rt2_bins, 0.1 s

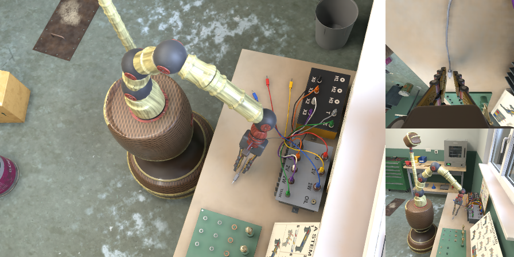R 469 -292 49, -34 -39 -86, 88 -46 -14, 19. Camera 609 -799 1788, -19 35 -92, 98 9 -17

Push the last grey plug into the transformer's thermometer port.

0 126 124 125 128 128 126 218
